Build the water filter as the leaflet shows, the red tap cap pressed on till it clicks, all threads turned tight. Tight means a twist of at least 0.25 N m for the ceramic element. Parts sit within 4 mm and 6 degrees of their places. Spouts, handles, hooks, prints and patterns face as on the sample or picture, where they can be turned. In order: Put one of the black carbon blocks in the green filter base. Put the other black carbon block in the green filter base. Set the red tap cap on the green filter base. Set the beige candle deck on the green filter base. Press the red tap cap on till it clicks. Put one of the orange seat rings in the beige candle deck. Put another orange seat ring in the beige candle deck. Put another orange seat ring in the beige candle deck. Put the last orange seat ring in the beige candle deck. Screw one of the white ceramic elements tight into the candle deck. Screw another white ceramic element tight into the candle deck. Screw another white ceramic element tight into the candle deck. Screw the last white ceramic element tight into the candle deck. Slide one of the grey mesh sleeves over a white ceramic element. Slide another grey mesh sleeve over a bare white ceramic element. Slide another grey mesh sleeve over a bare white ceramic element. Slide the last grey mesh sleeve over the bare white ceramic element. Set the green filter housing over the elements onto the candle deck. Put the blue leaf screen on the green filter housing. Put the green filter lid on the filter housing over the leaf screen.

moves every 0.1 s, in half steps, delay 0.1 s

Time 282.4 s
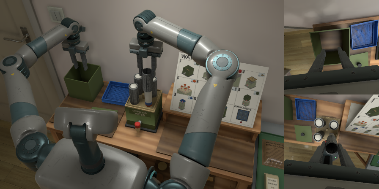C546 R498704477500600500596500471045e561647420 L405745540500600500596500472046e358684468

R502600496e513552518
R502600496e513554518
R500592496e509548516
R500574496e506540515
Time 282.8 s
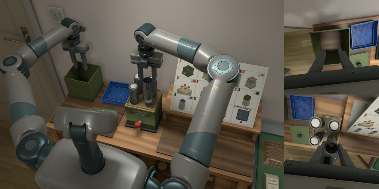C546 R498719477500600499596499471045e563655422 L405746540500600500596500472046e358684468

R500558496
R502534496
hold
hold
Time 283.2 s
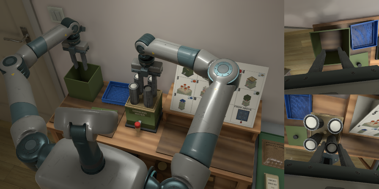C546 R498730477500600500596500471045e564660423 L405745540500600500596500472046e358684468

hold
hold
hold
R502502496500498500510
R502502496500498500507
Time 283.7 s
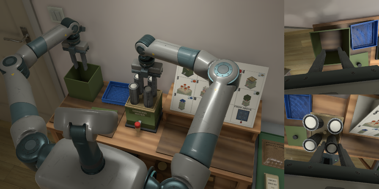C546 R498731477500600500596500471046e565660423 L405745540500600500596500472046e358684468

hold
R500498496500500500500
R500480496 L508488493500500500497
R500452496 L524474490
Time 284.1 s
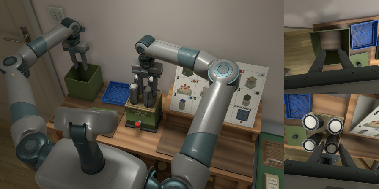C546 R498731477500600499596499472052e565660424 L405745540500600500596500472046e358684468

R512420491 L549470481499502502494
R531398481 L578480470501504503500
R560402467500500500497 L590502465501506503500
R588430448e569468445 L584522469
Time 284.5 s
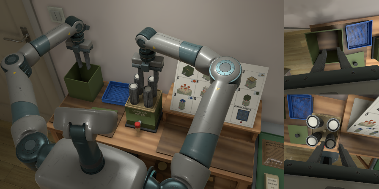C546 R500719476500600500596499472050e565656421 L413742537500600500596500471038e360683469

R608470436e593488435 L561528477
R618506431e606508428 L536522485
R619532429e609526427
R617548430e606538428
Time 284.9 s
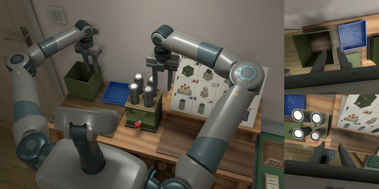C546 R517715466500600500596500472049e578652411 L422746534499600500595501470038e364684471

R613562432500498500497e601548428
R610570433e595552427
R606578435e589558426
R603584438e582560426
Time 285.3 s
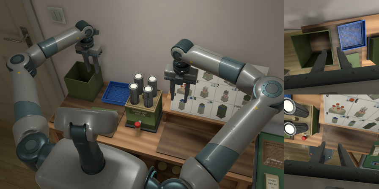C546 R535724456500600500596500472046e595658399 L423747534499600500595501470038e364684471

R599590440e575564427
R595594443e566564429
R584596448e555562437
R566594459
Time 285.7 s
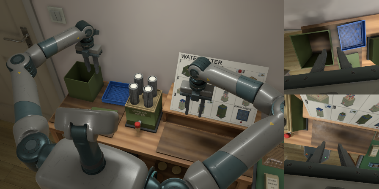C546 R550739447500600500596500472046e608668387 L423747534499600500595501470038e364684471

R543574471
R523546483
R511520492
hold
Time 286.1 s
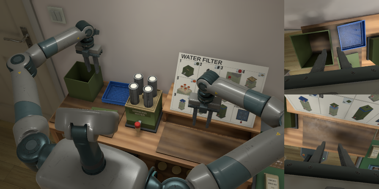C546 R557750443500600500596500473046e614675380 L423746534499600500595501470038e364684471

hold
R499498497
hold
L499512497500502500484
L499536497
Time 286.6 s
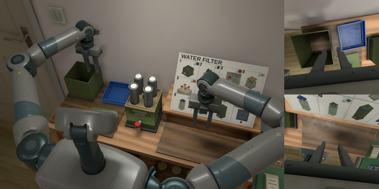C546 R558751443500600500596500472046e614676379 L423747534499600500595501470035e364684471

L499556497498502499500
L499562497
L498550499e504518502
L499530497e505512503
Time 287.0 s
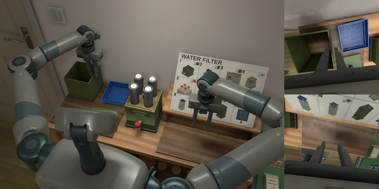C546 R558751443500600500596500472046e614676379 L423755534500600499595500469022e364688472

Le505506503
L502502496
L501500498501500498478
L499500497
